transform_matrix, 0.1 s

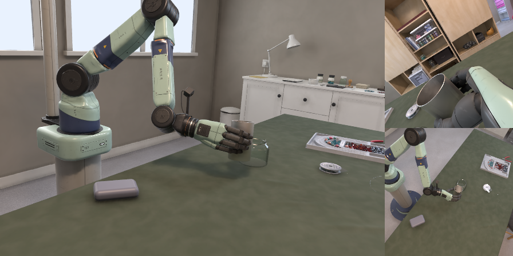R 613 166 126, 48 82 -30, 88 -46 14, 60, tips 15 9 125, 21 84 125, 4 84 125, -12 84 122, -27 80 109. Camera 1080 -667 398, -60 76 -26, 77 63 6
matrix: 0.020 0.878 0.478 0.613 0.336 -0.456 0.824 0.166 0.942 0.144 -0.305 0.126; gripper: 0.060; thumb: 0.015 0.009 0.125; index: 0.021 0.084 0.125; middle: 0.004 0.084 0.125; ring: -0.012 0.084 0.122; little: -0.027 0.080 0.109

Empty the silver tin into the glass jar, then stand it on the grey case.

matrix: -0.038 0.905 0.423 0.635 0.403 -0.373 0.836 0.204 0.915 0.202 -0.350 0.140; gripper: 0.045; thumb: 0.016 0.035 0.121; index: 0.021 0.069 0.124; middle: 0.004 0.076 0.124; ring: -0.012 0.081 0.122; little: -0.027 0.081 0.109
